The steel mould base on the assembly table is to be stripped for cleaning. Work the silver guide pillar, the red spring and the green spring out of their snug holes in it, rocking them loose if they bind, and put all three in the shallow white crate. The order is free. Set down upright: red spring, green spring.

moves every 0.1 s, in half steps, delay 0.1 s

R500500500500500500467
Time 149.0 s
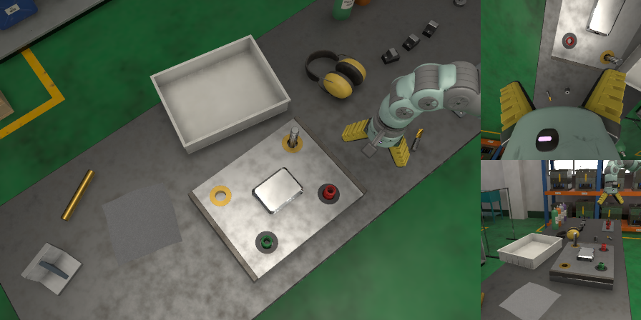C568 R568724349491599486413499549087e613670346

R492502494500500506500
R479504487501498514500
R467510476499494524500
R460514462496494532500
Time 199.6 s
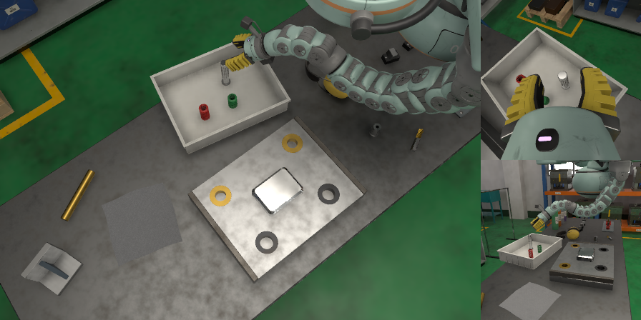C568 R489760441422559522527500596055e564742409

hold
hold
hold
hold
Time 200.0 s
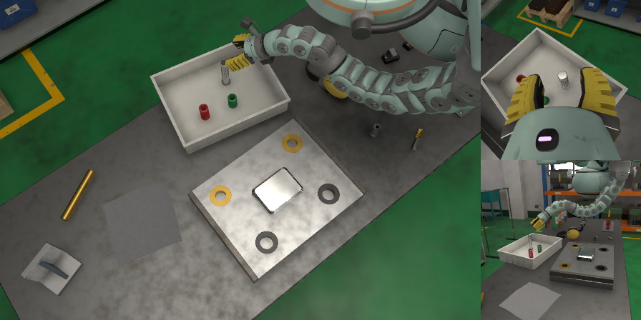C568 R489760441422559522527500596055e564742409

done
